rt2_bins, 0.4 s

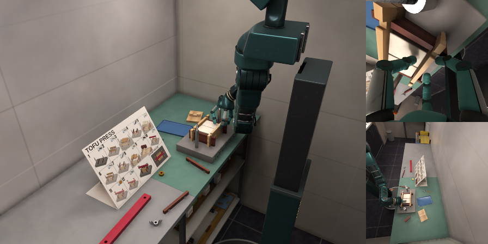R 307 -347 121, 10 26 -96, -99 10 -7, 45, tips 0 -34 151, 25 14 152, -25 14 153. Base. Camera -171 987 1001, 40 -75 -53, -89 -47 -1

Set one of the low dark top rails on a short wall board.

0 128 128 130 128 128 128 185 128 129 128 127 128 128 128 128 128 128 128 128
